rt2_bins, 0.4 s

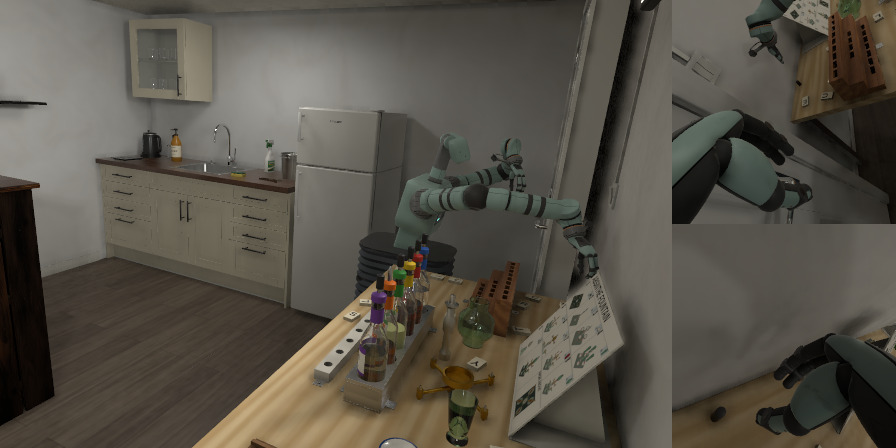R 678 -453 1001, 13 5 -99, 48 -88 2, 32, tips 12 17 105, 18 61 105, 4 62 105. L 409 61 1160, 0 0 -100, -62 78 0, 32, tips 13 -17 105, 18 -62 105, 3 -62 106. Base. Camera 495 -1980 1448, -40 88 -25, 90 43 6

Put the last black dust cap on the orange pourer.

0 140 123 66 138 117 114 153 128 128 128 128 128 128 128 128 128 128 128 128 128 128 128 153 128 128 128 128 128 128 128 128 128 128 128 128
